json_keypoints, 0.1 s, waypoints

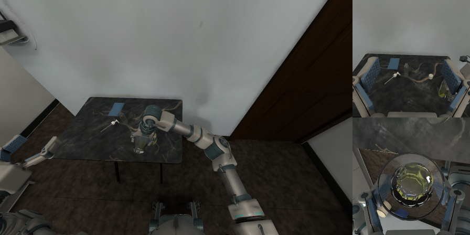R 474 179 938, -4 41 -91, -6 -91 -40, 74. L 358 394 1193, 99 -7 -7, -7 -100 0, 96. Base. Head -1 51. Camera 183 4 1498, 62 -1 -78, -2 -100 0
{"right": {"points": [478.5, 130.8, 1047.2, 476.3, 222.4, 956.5, 470.8, 136.5, 918.6]}, "left": {"points": [238.3, 402.5, 1201.9, 353.7, 336.4, 1193.2, 361.7, 452.1, 1192.8]}, "base": [0.0, 0.0, 0.000], "head": [-0.019, 0.893]}

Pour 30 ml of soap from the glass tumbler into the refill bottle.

{"right": {"points": [482.2, 126.0, 1043.4, 475.4, 215.7, 953.4, 468.8, 139.0, 917.5]}, "left": {"points": [238.1, 403.0, 1201.7, 353.5, 336.9, 1193.2, 361.5, 452.6, 1192.8]}}
